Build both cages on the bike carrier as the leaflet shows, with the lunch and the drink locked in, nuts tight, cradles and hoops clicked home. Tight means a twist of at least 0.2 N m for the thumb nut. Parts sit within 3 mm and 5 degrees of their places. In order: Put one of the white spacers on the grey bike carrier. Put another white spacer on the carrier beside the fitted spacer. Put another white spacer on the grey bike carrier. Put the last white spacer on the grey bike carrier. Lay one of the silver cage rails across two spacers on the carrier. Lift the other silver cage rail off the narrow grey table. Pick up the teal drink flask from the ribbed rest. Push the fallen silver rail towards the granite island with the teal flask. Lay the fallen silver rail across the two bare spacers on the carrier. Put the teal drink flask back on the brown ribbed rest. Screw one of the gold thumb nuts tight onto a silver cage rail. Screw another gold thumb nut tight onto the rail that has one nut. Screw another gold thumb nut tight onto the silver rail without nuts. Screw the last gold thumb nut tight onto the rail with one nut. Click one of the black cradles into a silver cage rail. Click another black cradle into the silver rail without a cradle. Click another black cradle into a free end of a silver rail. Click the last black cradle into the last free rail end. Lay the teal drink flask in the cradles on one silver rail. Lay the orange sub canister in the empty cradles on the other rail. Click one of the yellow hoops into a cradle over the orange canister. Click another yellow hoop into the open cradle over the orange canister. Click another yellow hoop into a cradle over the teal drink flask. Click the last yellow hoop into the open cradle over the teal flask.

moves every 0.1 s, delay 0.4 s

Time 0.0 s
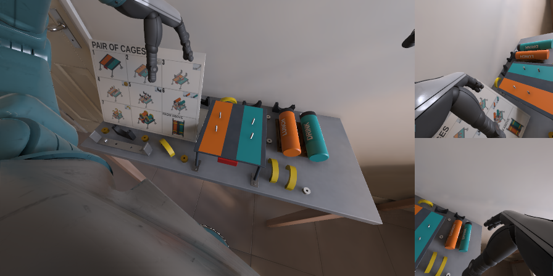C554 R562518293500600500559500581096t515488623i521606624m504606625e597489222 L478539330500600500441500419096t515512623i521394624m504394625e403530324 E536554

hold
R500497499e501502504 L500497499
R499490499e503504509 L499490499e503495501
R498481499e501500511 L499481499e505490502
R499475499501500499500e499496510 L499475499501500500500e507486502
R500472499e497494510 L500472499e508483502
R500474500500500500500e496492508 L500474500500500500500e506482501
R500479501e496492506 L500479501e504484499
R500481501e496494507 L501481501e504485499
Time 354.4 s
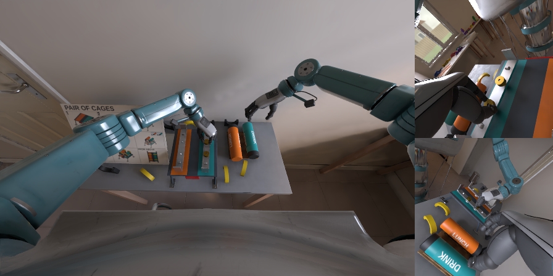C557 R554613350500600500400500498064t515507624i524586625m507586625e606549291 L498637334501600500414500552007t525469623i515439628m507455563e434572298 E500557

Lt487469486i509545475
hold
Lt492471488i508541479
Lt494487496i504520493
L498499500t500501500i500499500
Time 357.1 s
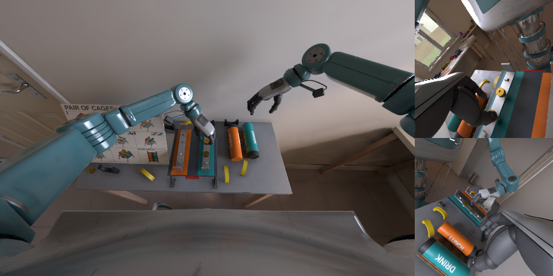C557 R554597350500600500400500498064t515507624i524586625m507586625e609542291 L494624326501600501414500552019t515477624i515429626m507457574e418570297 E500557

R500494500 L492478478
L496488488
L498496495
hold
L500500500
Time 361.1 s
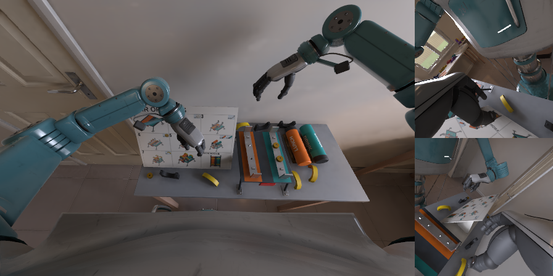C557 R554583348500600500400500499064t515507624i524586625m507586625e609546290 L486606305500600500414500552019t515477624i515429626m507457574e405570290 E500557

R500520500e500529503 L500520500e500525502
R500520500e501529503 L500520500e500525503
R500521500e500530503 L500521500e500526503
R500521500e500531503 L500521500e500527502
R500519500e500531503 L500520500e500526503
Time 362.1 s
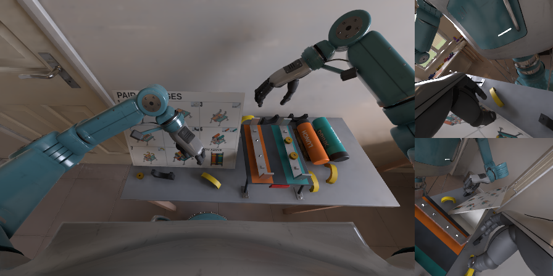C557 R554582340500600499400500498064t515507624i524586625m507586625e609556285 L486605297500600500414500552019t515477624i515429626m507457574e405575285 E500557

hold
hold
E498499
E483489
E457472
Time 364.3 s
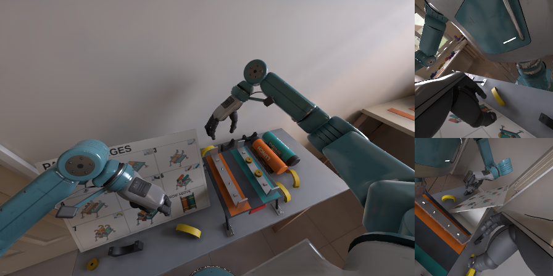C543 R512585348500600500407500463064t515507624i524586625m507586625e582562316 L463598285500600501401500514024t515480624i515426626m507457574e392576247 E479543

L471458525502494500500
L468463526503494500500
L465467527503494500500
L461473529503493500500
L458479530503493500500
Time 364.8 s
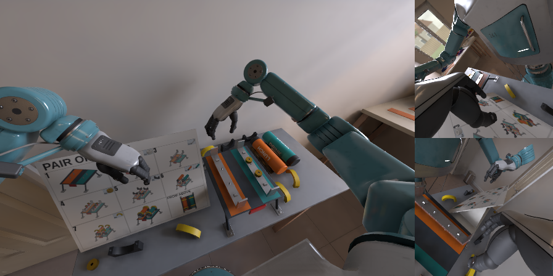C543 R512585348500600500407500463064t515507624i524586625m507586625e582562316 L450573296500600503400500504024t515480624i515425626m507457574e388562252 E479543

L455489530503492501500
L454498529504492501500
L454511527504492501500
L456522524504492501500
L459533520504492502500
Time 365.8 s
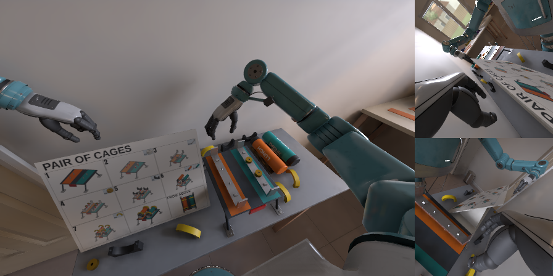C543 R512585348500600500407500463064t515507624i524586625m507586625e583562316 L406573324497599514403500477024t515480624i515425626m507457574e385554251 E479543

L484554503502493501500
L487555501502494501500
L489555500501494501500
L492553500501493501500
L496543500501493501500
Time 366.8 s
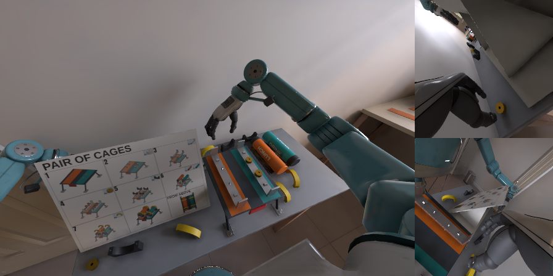C543 R512585348500600500407500463064t515507624i524586625m507586625e583562316 L390625327491598518411500454024t515480624i515425626m507457574e387575242 E479543

L500508499
L500516499500500501500t500499500i500503500
L500517499t500495499i501507499m500500499
L501512500t500497500i500503500m499500500
L501506500
Li500499500m500500501
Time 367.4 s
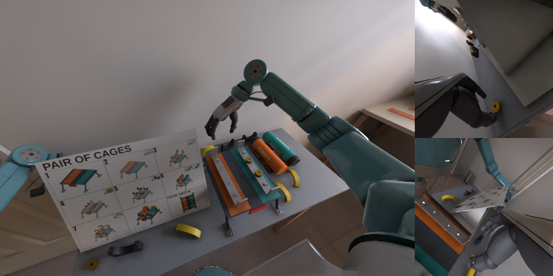C543 R512585348500600500407500463064t515507624i524586625m507586625e582562316 L390629327490598519411500454024t515480624i515425626m507457574e388576242 E479543

Lt500499500i500503500
Lt500496500i500506500
Lt500495500
Lt500495500i500506500
Lt500496500i501507500
Lt500496500i501507500
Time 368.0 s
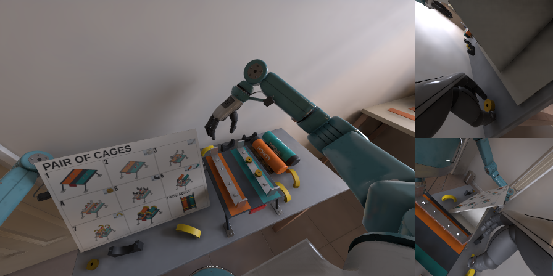C543 R512585348500600500407500463064t515507624i524586625m507586625e582562316 L390633327490598519411500454019t515477624i515430626m506457574e389578242 E479543

Lt500499500i500504499
Lt500494498i501507497m500500499
Lt501489497i502510496m500500497
Lt501487496i502512496
Lm500500497
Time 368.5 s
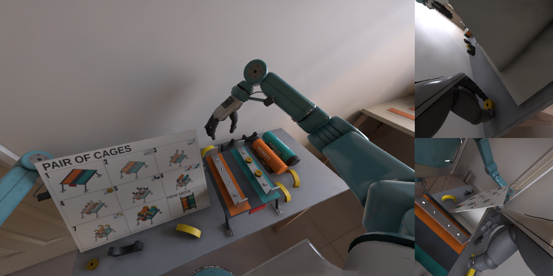C543 R512585348500600500407500463064t515507624i524586625m507586625e582562316 L390632327490598519411500454011t515473625i515437627m506457574e389577242 E479543

Lm500500497
Lt501492498i501508498m500500497
Lt500495499i500505499m500500497
Lm500500497
L500499500t501495499m500500497
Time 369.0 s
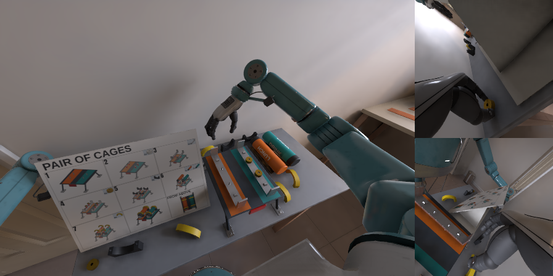C543 R512585348500600500407500463064t515507624i524586625m507586625e582562316 L390633327490598519411500454009t515472624i516438625m507457571e389578242 E479543

L500488500t501494499e494493498
L500474500
L501459500
L503449500
L504445500t501493498i501507498m500499499
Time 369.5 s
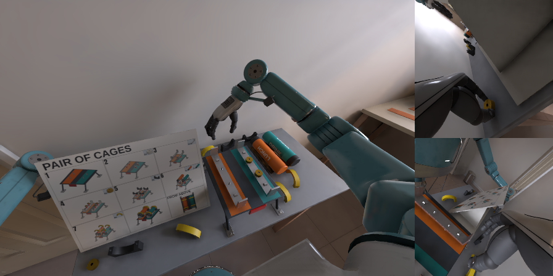C543 R512585348500600500407500463064t515507624i524586625m507586625e583562316 L390631326490598518411499454011t515472624i515437626m507456566e388576241 E479543

L505445499t500492498i501508498
L506445499t501491498i502509498m500499498
L509446499t501490498i502510497
L512447498t501489497i502511496m500500498
L516448497499501499500t501488497i501512496e497477507
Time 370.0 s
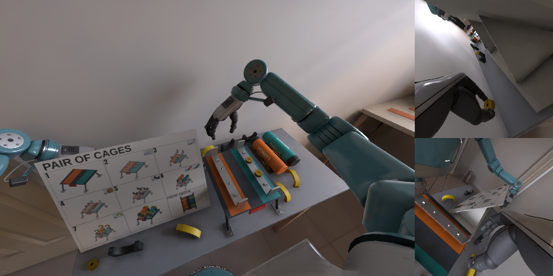C543 R512585348500600500407500463064t515507624i524586625m507586625e582562316 L392605326490598519411499454010t516472624i515437626m507456565e383568240 E479543

L521449496499502499500
L525452495500502500500
L533458494i502511497
L539464493500502500500
L545473491500503500500
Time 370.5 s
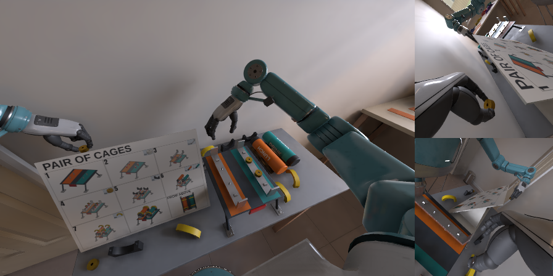C543 R512585348500600500407500463064t515507624i524586625m507586625e582562316 L399576325490598518411499455010t515472624i515438625m507455563e381557244 E479543

L549481490500503500500
L552491489
L553497490500503499500
L554502490500503499500t501489497i501510497
L554506490500503499500t501490498i501509498
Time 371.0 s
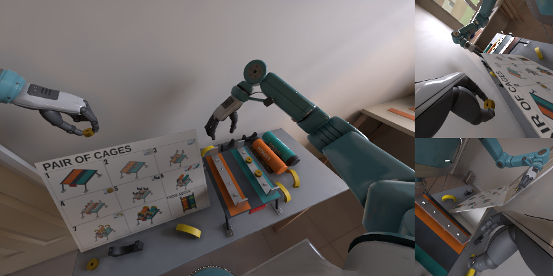C543 R512585348500600500407500463064t515507624i524586625m507586625e582562316 L421559321490598519409499459010t515472624i516438625m507455563e383551250 E479543

L553510490500503500500t501494499i500505499e515503515
L552512491500503500500t501495499m500500501
L552513491500503499500i501507498
L552515492500503499500i501506498
L552517493500503500500m500500502
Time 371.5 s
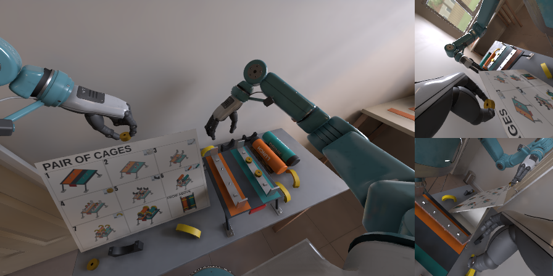C543 R512585348500600500407500463064t515507624i524586625m507586625e582562316 L450561316491598519407499463010t516471624i515437626m507455563e390553258 E479543

L551520493500503500500
L550521493500503499500
L549523494500503499500t500493498i501507498
L548525495500503500500t500492498i501508498m500500499
L547527496500503500500t500491498i501509498
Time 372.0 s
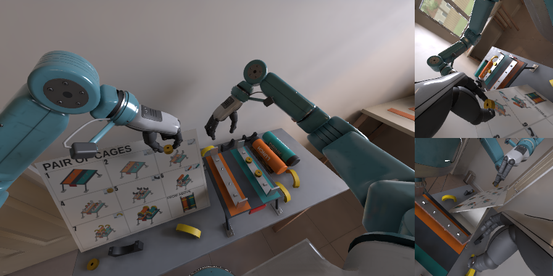C543 R512585348500600500407500463064t515507624i524586625m507586625e582562316 L478570312492598520405499468011t516472624i515437625m507456565e404557267 E479543

L545530497500503500500t501490497i502510497m500500498
L543533498501503500500t501489497i502511497
L539537499501503499500t501488497i502512497e524510503
L533540499500503499500e516500504
L520535500500503500500e507495504
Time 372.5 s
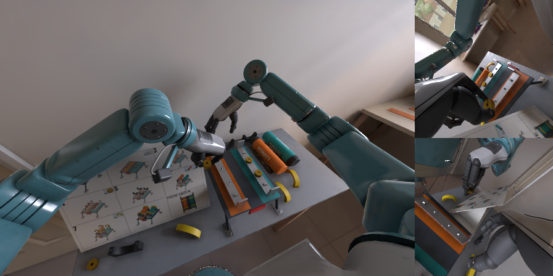C543 R512585348500600500407500463064t515507624i524586625m507586625e582562316 L503584310493598520404498473010t515472624i515437626m507456564e421563274 E479543

L509527501m500499499e502496502
L503515501500501499500e499498500
Lt501490498i501510497
Lt501492498i501509497
Lt501495499i501505498m500500501
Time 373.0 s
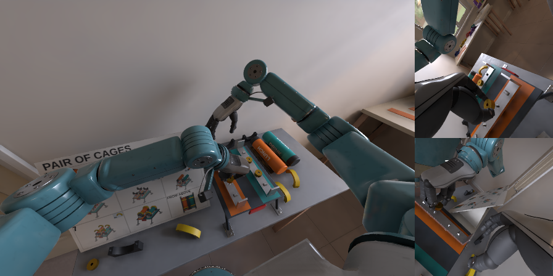C543 R512585348500600500407500463064t515507624i524586625m507586625e582562316 L518602309494598520402498478010t516471624i516437626m507455563e429564276 E479543

Lm499501502
L499501500500500499500
L498503500500500498500m500501502e494497500
L498503501e494493501
L499503501e497493502
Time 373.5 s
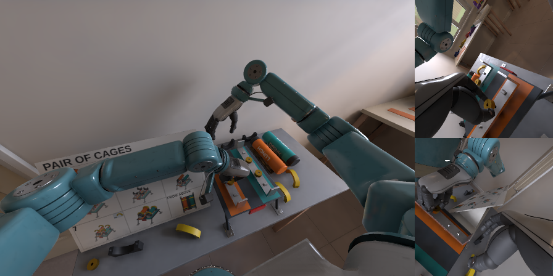C543 R512585348500600500407500463064t515507624i524586625m507586625e582562316 L518604310495598520402499478011t516472624i516437625m507455563e429564276 E479543

L500503500e499497501
L500503500
L500503500
L500504500
hold
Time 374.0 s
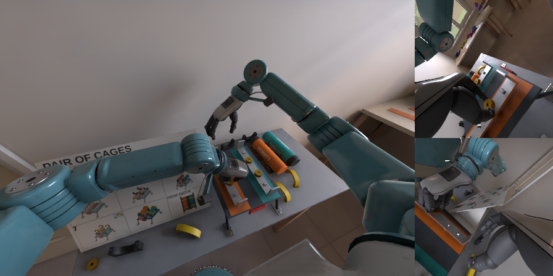C543 R512585348500600500407500463064t515507624i524586625m507586625e582562316 L518605310496598520402501478010t516472624i516437625m507456565e427562276 E479543

L500501500
Lt500494499i500507499
Lt500495499i500506499
Lt500496499i500505499
L500501500496500499500t500498500i500501500
L499501501492500498500t501500500i501499500
L499501501490500498500t501501500i501498500
L498501501490500499500t501502500e501494502
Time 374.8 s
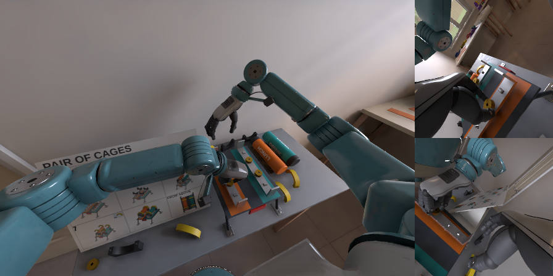C543 R512585348500600500407500463064t515507624i524586625m507586625e582562317 L518606310496598520402501478010t516472624i515437626m507456565e427563276 E479543

L496500500491500499500t500503500i500498500
L494499499493500499500t500502500i500498499e496492501
L494500495495500499500e493494500
L494500490
L492500487i501505499
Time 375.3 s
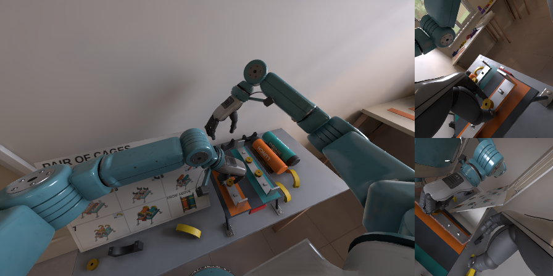C543 R512585348500600500407500463064t515507624i524586625m507586625e582562316 L517606309499600504402500478014t516474624i516433626m507456565e427561276 E479543

L493500488i501507499
L515501497i501508499
L536501506i500507499
L525500510i500501500m500500501
L499499511t499500500i499498500m500501505
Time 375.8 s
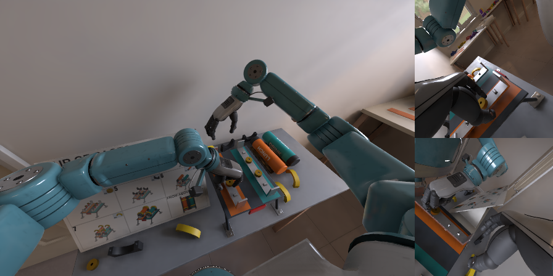C543 R512585348500600500407500463064t515507624i524586625m507586625e582562317 L514606304500600500402500478017t516475624i516429625m507456565e423560276 E479543

L488499513i499496501
L492500518
L502500520t493500500
L505500518t491495499
L485499507t493491499
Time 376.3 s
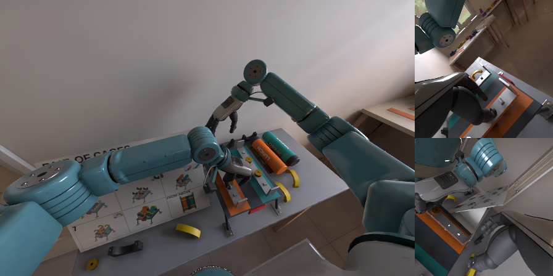C543 R512585348500600500407500463064t515507624i524586625m507586625e583562317 L521606309500600499402500478015t521475624i516433625m507457569e432560278 E479543

L465499495t497491499
L475500490t501498500m499500502e474499495
L501501488t503500500
L513500486t503502500m500500502
L509500481m500499502
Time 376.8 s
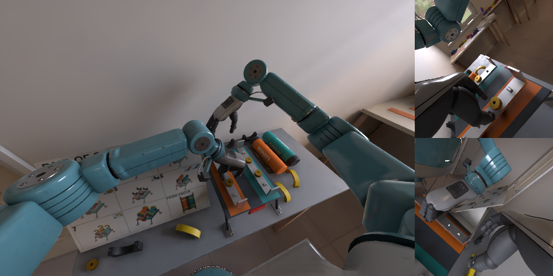C543 R512585348500600500407500463064t515507624i524586625m507586625e582562316 L514606313500600500402500478015t512474624i515431626m507457570e427561276 E479543

L497500480i502505499
L494501483i502507499
L515501494i501509498
L536501505i500508498
L525500510i499501500
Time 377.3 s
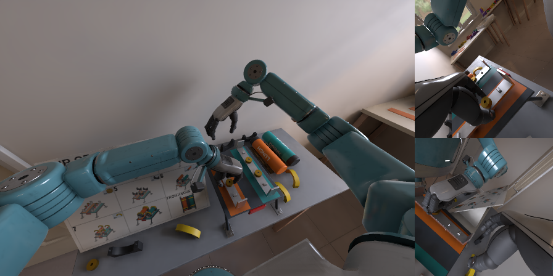C543 R512585348500600500407500463064t515507624i524586625m507586625e582562316 L515606306500600500402501478019t515475624i515426626m506456573e424560276 E479543

L499500511i499498501m500500501
L487500514
L491500518
L502500520t493500500i500499500
L506500518t492496499
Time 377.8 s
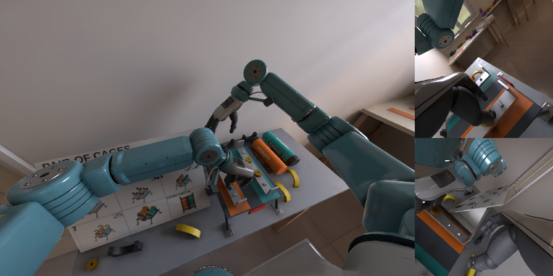C543 R512585348500600500407500463064t515507624i524586625m507586625e582562317 L522607307500600499402500478015t519474624i515433625m506456573e432561277 E479543

L486500507t494491499
L465500495t497492499e465499494
L475500490t501498500
L501500488t503501500
L513500485
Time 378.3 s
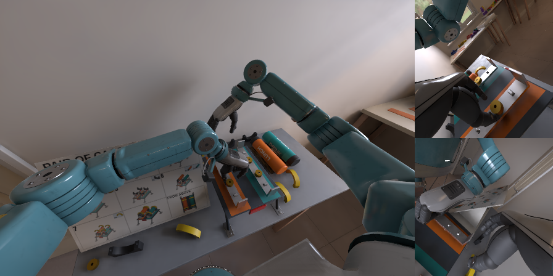C544 R512585348500600500407500463064t515507624i524586625m507586625e582562316 L519607314500600500402500478018t513477624i515431626m506456574e432561277 E479543

L509500481i501502500
L497500480
L494501483i501506499
L515501495i501508498
L536501506i501508498
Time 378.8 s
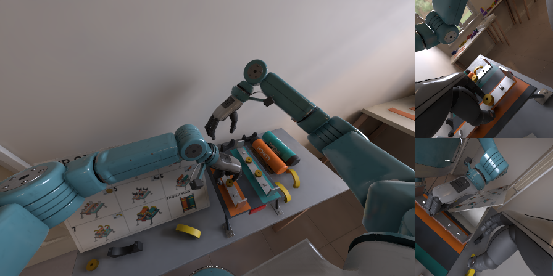C543 R512585348500600500407500463064t515507624i524586625m507586625e582562316 L515606308500600500402500478019t515475624i514427626m506456574e425560276 E479543

L525500510i500502500
L499500511i500499501
L487500514
L491500518t495500500i499498500
L502500520t492499500
